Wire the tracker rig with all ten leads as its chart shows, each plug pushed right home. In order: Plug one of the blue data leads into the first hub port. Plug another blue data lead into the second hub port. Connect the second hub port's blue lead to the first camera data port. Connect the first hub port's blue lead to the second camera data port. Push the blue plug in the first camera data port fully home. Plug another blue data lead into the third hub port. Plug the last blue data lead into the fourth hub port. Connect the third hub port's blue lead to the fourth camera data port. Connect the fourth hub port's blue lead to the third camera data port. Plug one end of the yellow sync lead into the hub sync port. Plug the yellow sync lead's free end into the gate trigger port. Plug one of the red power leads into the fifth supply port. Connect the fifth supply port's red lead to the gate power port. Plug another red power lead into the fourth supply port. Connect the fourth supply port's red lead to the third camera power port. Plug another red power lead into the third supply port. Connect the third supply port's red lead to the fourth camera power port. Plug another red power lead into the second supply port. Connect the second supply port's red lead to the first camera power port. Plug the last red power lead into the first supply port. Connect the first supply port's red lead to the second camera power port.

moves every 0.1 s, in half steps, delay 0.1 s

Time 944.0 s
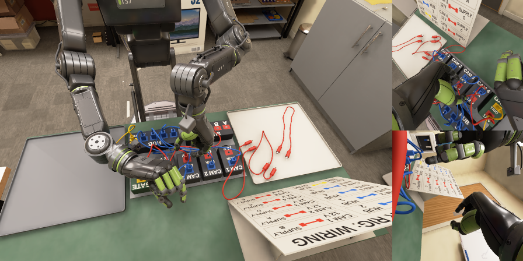C555 R494611279550548428581444519013t515527624i515567625m506543574r490541566l478539559e412591372 L498616314452587487412454513027t515483624i516426626m506456574r490460566l479461560e534578391

Lt500496500i500505500
Lt500496500i500506500
Lt500496500i500506500
Lt500496500i500506500
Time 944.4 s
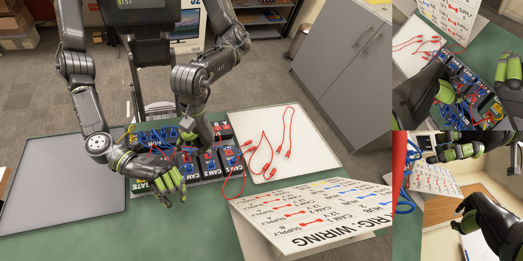C555 R494611279550548428581444519013t515527624i515567625m506543574r490541566l478539559e412591372 L498616314452587487412454513018t515478624i515434626m507456574r490460566l479461560e534578391

Lt500496500i500506500
Lt500496500i501506500
Lt500495500i501506500
Lt500495500i501506500
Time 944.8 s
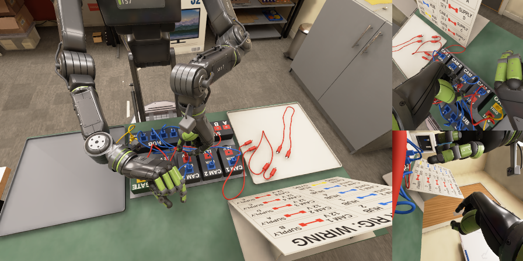C555 R494611279550548428581444519013t515527624i515567625m506543574r490541566l478539559e412591372 L498616314452587487412454513011t515474624i516440626m507456574r490460566l479461560e534578391

Lt500495500i501506500
Lt499495500i500506500
Lt499495500i500505499
Lt500495500
